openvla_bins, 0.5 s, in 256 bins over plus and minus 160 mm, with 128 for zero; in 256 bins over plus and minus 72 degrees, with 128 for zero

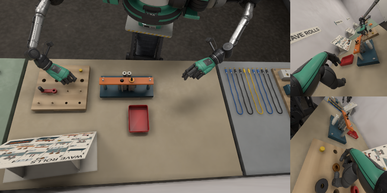R -436 -96 966, -3 41 91, 94 33 -11, 23, tips 17 20 107, 17 74 108, 7 43 74, -10 40 66, -21 39 59. L 228 -107 890, -50 57 65, 69 -19 70, 50, tips 15 -14 124, 24 -79 126, 6 -79 126, -10 -41 66, -22 -39 59. Base. Camera 924, 9 -40 -91

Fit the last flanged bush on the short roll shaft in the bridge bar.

127 132 136 128 128 128 62 128 128 128 128 128 128 128 128 128 128 128 128 128 128 128 128 128 128 128 128 128 133 128 128 128 128 128 128 128 128 128 128 128 128 128 128 128 128 128 128
